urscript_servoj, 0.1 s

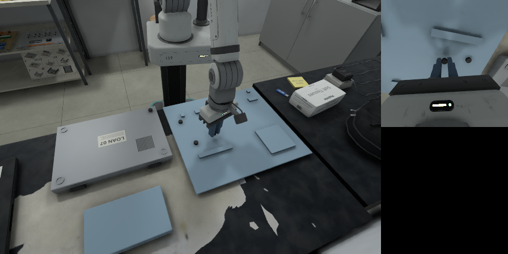R joints -8 42 109 1 28 -18, 561 71 45, 0 1 -100, 43 -90 0, 14. Torso joints 486. Base. Camera 942 -93 536, -64 13 -76, 17 99 3
servoj([-0.1372, 0.7383, 1.9108, 0.0112, 0.4902, -0.3222])
rq_move(222)
set_torso([0.486])
set_base([0.000, 0.000, 0.0000])

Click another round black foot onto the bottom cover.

servoj([-0.0760, 0.6836, 1.9450, 0.0109, 0.5117, -0.3824])
rq_move(238)
set_base([0.000, 0.000, -0.0006])
